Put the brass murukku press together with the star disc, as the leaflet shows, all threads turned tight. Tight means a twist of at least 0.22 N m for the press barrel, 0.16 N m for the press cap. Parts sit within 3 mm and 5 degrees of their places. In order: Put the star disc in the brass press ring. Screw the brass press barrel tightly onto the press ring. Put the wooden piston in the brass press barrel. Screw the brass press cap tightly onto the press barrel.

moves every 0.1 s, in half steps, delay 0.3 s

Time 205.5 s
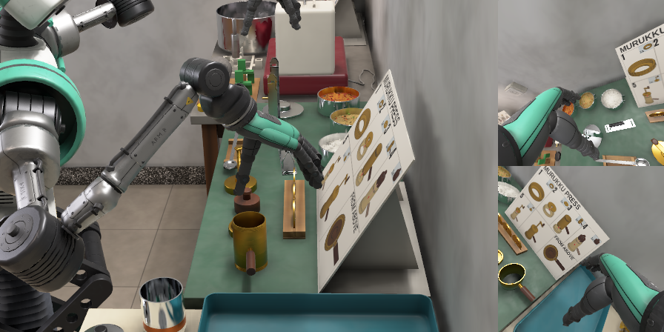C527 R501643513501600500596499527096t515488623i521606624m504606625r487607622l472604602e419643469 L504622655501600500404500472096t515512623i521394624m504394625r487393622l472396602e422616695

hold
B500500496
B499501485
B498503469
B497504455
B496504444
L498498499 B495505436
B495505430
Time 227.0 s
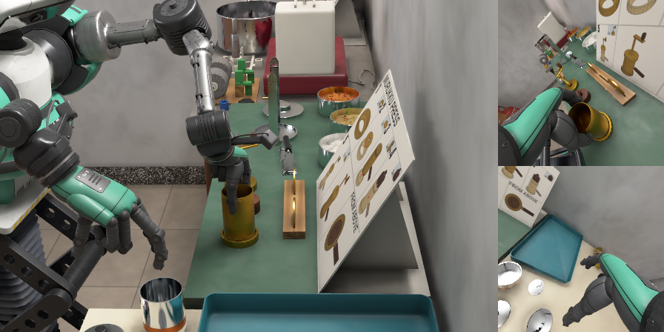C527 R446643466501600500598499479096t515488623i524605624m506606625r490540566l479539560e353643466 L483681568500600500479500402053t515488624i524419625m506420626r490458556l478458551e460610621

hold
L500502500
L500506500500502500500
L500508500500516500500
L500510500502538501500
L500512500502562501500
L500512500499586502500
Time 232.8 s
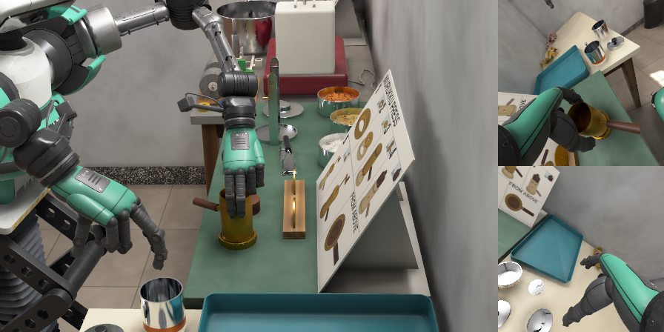C527 R446643466501600500598499479096t515488623i524605624m506606625r490540566l479539560e353643466 L484681568500600500477500597069t515495624i524411625m506411625r490460566l478461559e458605668

L503500500500428500500
L503498500500422497500
L501500498501410498500
L500498497500398500500e513496422
L501498498501390498500
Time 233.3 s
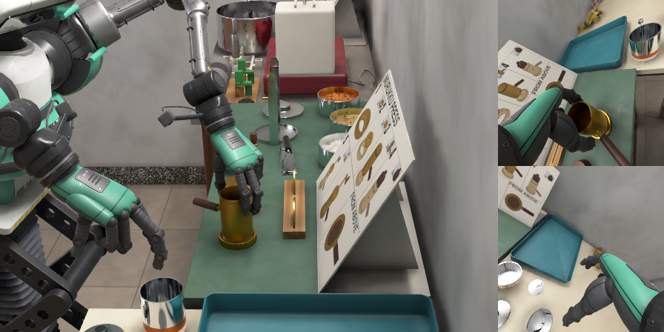C527 R446643466501600500598499479096t515488623i524605624m506606625r490540566l479539560e353643466 L484681568500600500428500569069t515495624i524411625m506411625r490460566l478461559e457598662

L500500500501388498500e507502400
L498500499501390498500
L498498499501390498500e499520404
L497500500500390500500
L498500499500392500500
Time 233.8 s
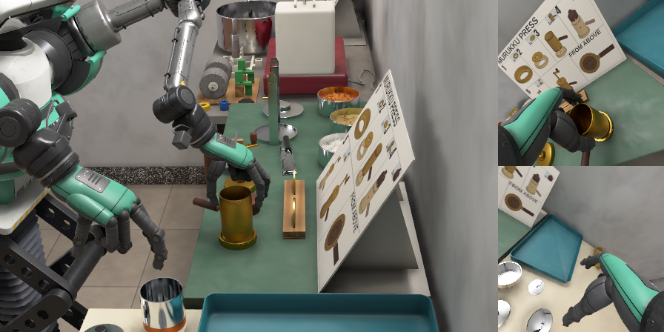C527 R446643466501600500598499479096t515488623i524605624m506606625r490540566l479539560e353643466 L484681568501600499405500469069t515495624i524411625m506411625r490460566l478461559e460599639

L498500499502406501500e496536442
L497500500502426501500
L497500500500458500500
L497502500499486502500
hold
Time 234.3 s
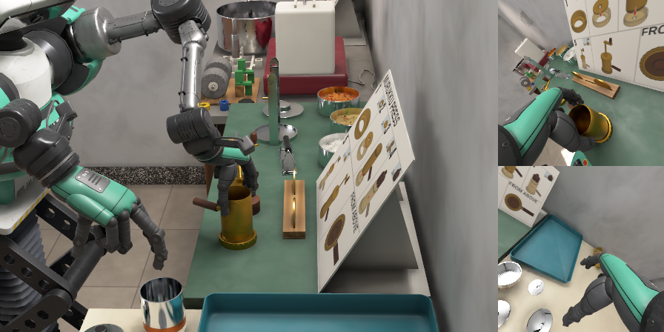C527 R446643466501600500598499479096t515488623i524605624m506606625r490540566l479539560e353642466 L484681568501600500460501408069t515495624i524411625m506411625r490460566l478461559e459607622

hold
hold
Lt500497500i500503500m500502500
L500500500500502500500t500491500i500509500m500508500
L500500500500504500500t500487500i500513500m500512500
L500498500500504500500t500488500i500513500m500512500
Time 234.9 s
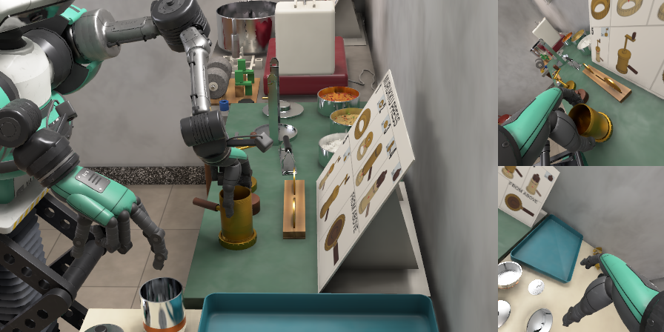C527 R446643466501600500598499479096t515488623i524605624m506606625r490540566l479539560e353643466 L484681568500600500472500404068t515495624i524412625m506411625r490460566l478461559e459608621

L499498502500506500500t500495500i500502500m500501499
L500504500500524500500t501478497i499509499m500507497r500499498l500500498
L500510500500544500500t502462492i498516498m499514496r500500497l501500497
L500514503500568500500t503457488i498520496m499518495
L500514503502590501500t503457488i498523496m500520495r500500497l501499497
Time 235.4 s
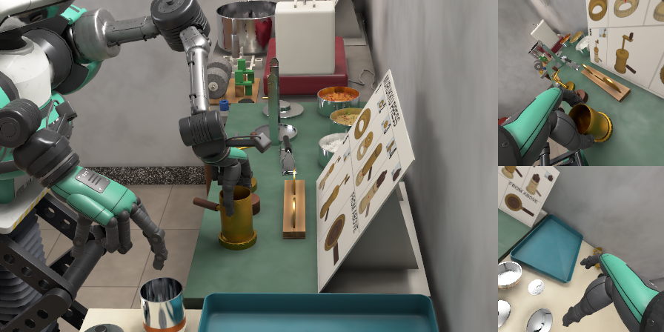C527 R446643466501600500598499479096t515488623i524605624m506606625r490540566l479539560e353643466 L484681568500600500466500406057t516491625i524419625m506419625r490460566l478461559e459607622

L502516504502602501500r500500497
L502516504500604503500l500500498
L500516503500602503500r500500497l500500498
L499516504502602501500
L499516504502604501500r500499497l500499498
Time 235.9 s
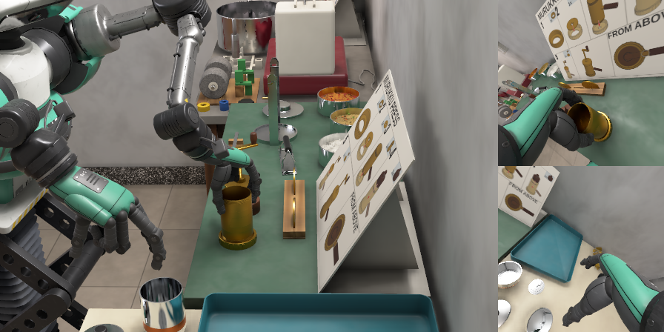C527 R446643466501600500598499479096t515488623i524605624m506606625r490540566l479539560e353643466 L484681568501600500411500455053t516488624i525420625m506420624r490460561l479460555e461602638

L499518504502604501500
L499518504500604503500
L499518504502604504500r499499499l500499499
L498518506502602504500
L496518502496590509500
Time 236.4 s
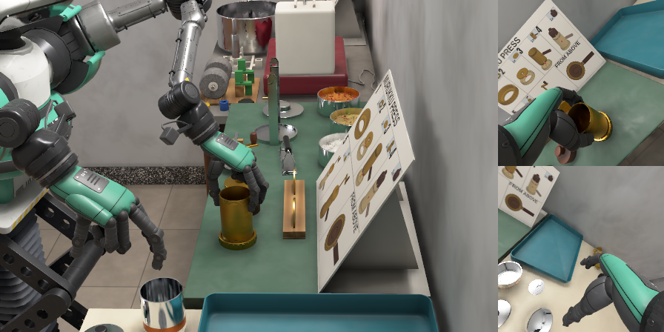C527 R446643466501600500598499479096t515488623i524605624m506606625r490540566l479539560e353643466 L484681568501600500412501547053t516488624i525420625m506420625r491459558l479459552e459603661

L496516499495580516500m500521495r500499499l500499499
L494518501499590512500
L498520503500614497500
L499520504497626490500
L500520503499618494500
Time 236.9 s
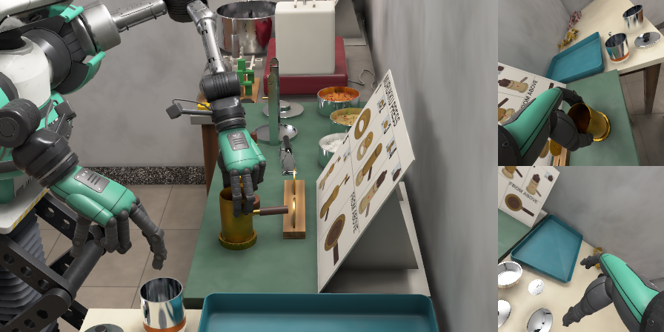C527 R446643467501600500598499479096t515488623i524605624m506606625r490540566l479539560e353643466 L483681568495600500488499599053t514488624i525420625m506420624r490458556l478458551e459613668

L502520501500608500500
L502520501502606501500
L502520501502604501500
L502520501503604502500
L502518501504604501500
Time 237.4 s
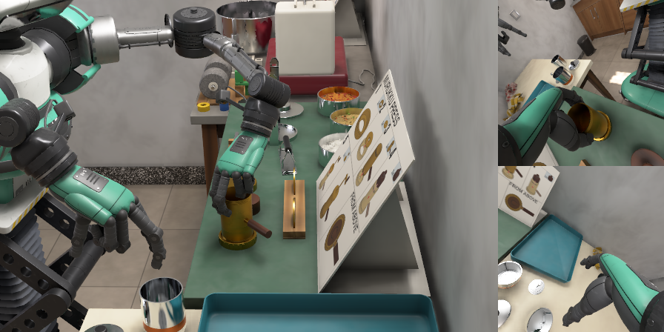C527 R446643466501600500598499479096t515488623i524605624m506606625r490540566l479539560e353643466 L484682568501600499575500566053t516488624i525420625m506420624r490458556l478458551e464627650

L502518501503604500500
L502518501502602501500
L500518500503588500500
L501516498503568500500
L502516501502540501500
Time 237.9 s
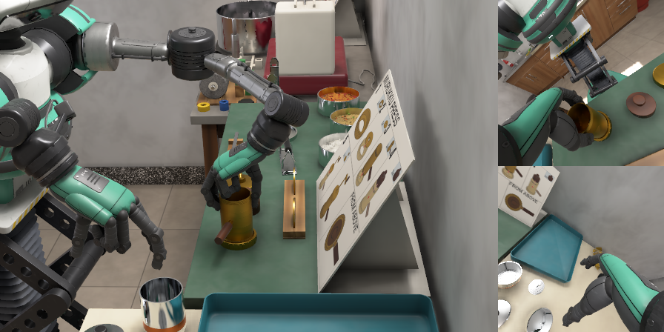C527 R446643466501600500598499479096t515488623i524605624m506606625r490540566l479539560e353643466 L483682568500600499594499467053t515488624i525420625m506420624r490458556l478458551e462628625

hold
hold
hold
L501510498502500501500t501475496i498512499m500511498e498488493
L501504498t500498500i500501500m500501500e497482490
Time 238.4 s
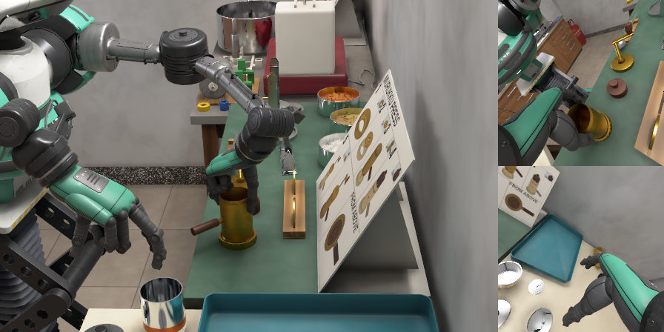C527 R446643466501600500598499479096t515488623i524605624m506606625r490540566l479539560e353643466 L483682568500600500579499438053t515488624i525420625m506420624r490458556l478458551e460626620

L498498499t500501500i500499500m500499500e499488494
L498494499500496500500t500502500i500499500m500499500
L498494499500472500500t500502500i500499500m500499500
L498496499500444500500t500502500i500498500m500498500
L500500500500418500500t500507500i499493500m500492500r500502502l500501501
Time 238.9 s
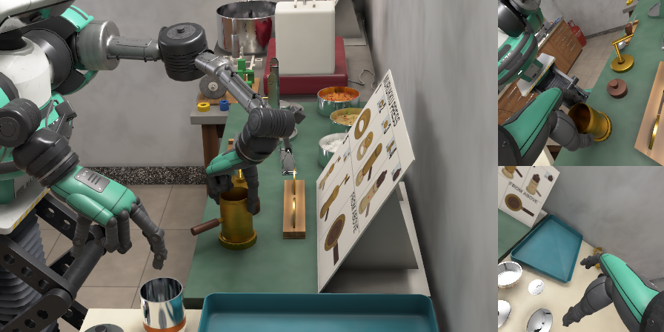C527 R446643466501600500598499479096t515488623i524605624m506606625r490540566l479539560e353643466 L483682568500600500579500438057t516490624i526418626m506418625r490458556l478458551e460623619

L502502501500400500500r500502506l501502505e518506576
L500500503500392500500t500503500i499496500m500496500l501503505
L499500502498388499500t500499500i499500500l501502505
L497498500498388499500r500500502l500500503
L499500502498390499500r500500502l500500503
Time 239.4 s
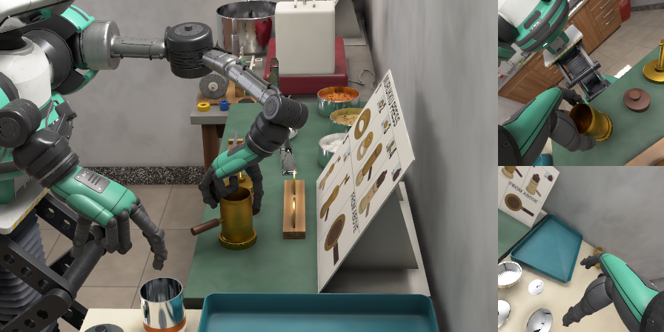C527 R446643466501600500598499479096t515488623i524605624m506606625r490540566l479539560e353643466 L484681568500600501599500512071t515497625i525411626m506410625r490460561l479460555e464625634

L499500502498390499500r500500502e485482606
L499500502498390499500r500500502
L497498500498400499500r500500502l500500501e479458572
L497500500498410499500r500500502
L500500500500416497500
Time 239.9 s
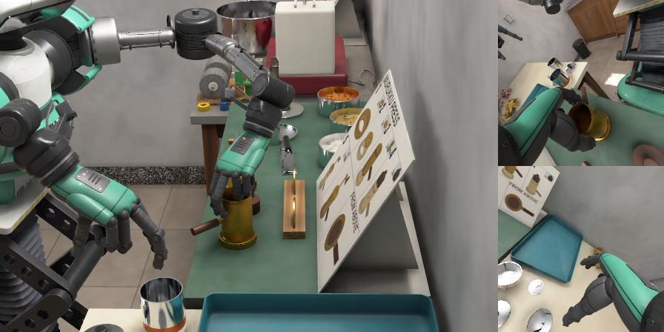C527 R446643466501600500598499479096t515488623i524605624m506606625r490540566l479539560e353643466 L484681568500600502539498592069t515496625i524412626m506411625r490460564l478461559e462622663

L500500500498424499500e486436505
L499498502500430500500e490448497
Re500500500 L497500500500430500500e498482493
L498502499501420498500e507510488
L501498498500412497500e510500470
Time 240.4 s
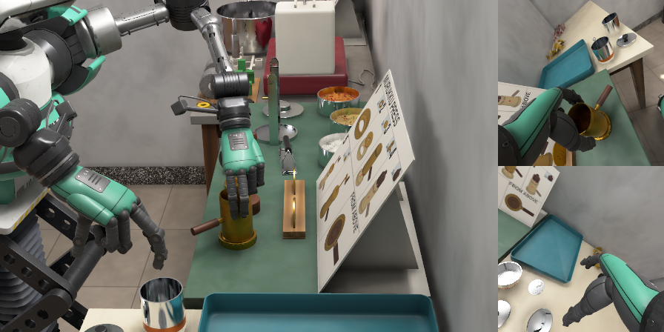C527 R446643466501600500598499479096t515488623i524605624m506606625r490540566l479539560e353643466 L484681568500600501471499596069t515496625i524412626m506411625r490460566l478461559e458607669

L503498500500404497500
L503496500501396498500e517490425
L500500500501390498500
L501498498502388497500e513500400
L501498498502388497500
